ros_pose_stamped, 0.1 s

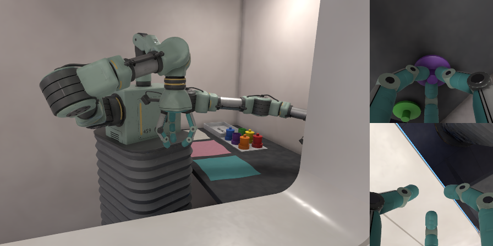R 382 -131 1169, 0 0 -100, 0 100 0, 39, tips 0 -28 146, 24 14 146, -24 14 146. L 528 625 911, 5 3 -100, -58 81 0, 10, tips 0 14 146, 11 -5 146, -11 -6 147. Base. Camera 919 -583 1396, -72 65 -24, 67 74 1
right_pose: {position: {x: 0.3819, y: -0.1308, z: 1.1693}, orientation: {x: -0.001, y: -1.000, z: 0.000, w: 0.001}}
right_gripper: {position: 0.0395}
right_thumb: {thumb_x: 0.0000, thumb_y: -0.0279, thumb_z: 0.1464}
right_index: {index_x: 0.0239, index_y: 0.0139, index_z: 0.1461}
right_middle: {middle_x: -0.0239, middle_y: 0.0139, middle_z: 0.1461}
left_pose: {position: {x: 0.5279, y: 0.6248, z: 0.9108}, orientation: {x: -0.306, y: 0.952, z: 0.008, w: 0.027}}
left_gripper: {position: 0.0103}
left_thumb: {thumb_x: 0.0000, thumb_y: 0.0144, thumb_z: 0.1458}
left_index: {index_x: 0.0108, index_y: -0.0055, index_z: 0.1461}
left_middle: {middle_x: -0.0112, middle_y: -0.0064, middle_z: 0.1466}
base: {forward: 0.0000, left: 0.0000, turn_left: 0.000}

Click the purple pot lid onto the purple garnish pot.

right_pose: {position: {x: 0.3818, y: -0.1308, z: 1.1693}, orientation: {x: -0.001, y: -1.000, z: 0.000, w: 0.001}}
right_thumb: {thumb_x: 0.0000, thumb_y: -0.0280, thumb_z: 0.1464}
right_index: {index_x: 0.0243, index_y: 0.0140, index_z: 0.1462}
right_middle: {middle_x: -0.0243, middle_y: 0.0140, middle_z: 0.1462}
left_pose: {position: {x: 0.5273, y: 0.6245, z: 0.9457}, orientation: {x: -0.306, y: 0.952, z: 0.008, w: 0.028}}
left_gripper: {position: 0.0000}
left_thumb: {thumb_x: 0.0000, thumb_y: 0.0027, thumb_z: 0.1405}
left_index: {index_x: -0.0056, index_y: 0.0036, index_z: 0.1357}
left_middle: {middle_x: 0.0058, middle_y: 0.0029, middle_z: 0.1360}
